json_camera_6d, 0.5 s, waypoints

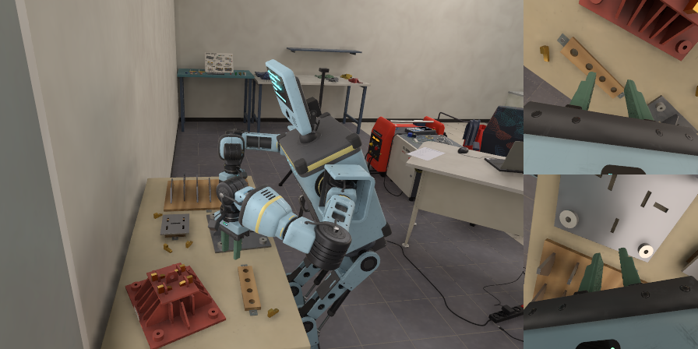R -131 98 1592, -6 92 39, -63 27 -73, 26. L -95 236 1133, -5 92 40, -70 -32 64, 44. Base. Camera 1677, 5 -92 -40
{"right": {"position": [-0.131, 0.098, 1.592], "rotation": [0.775, 0.287, -0.563, -0.629, 0.272, -0.728], "gripper": 0.026}, "left": {"position": [-0.095, 0.236, 1.133], "rotation": [-0.714, 0.242, -0.657, -0.698, -0.316, 0.642], "gripper": 0.044}, "base": [0.000, 0.000, 0.000]}

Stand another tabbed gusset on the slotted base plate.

{"right": {"position": [-0.114, 0.056, 1.688], "rotation": [0.279, 0.392, -0.876, -0.959, 0.066, -0.276], "gripper": 0.026}, "left": {"position": [-0.095, 0.236, 1.133], "rotation": [-0.715, 0.238, -0.657, -0.698, -0.308, 0.647], "gripper": 0.044}, "base": [0.000, 0.000, 0.000]}
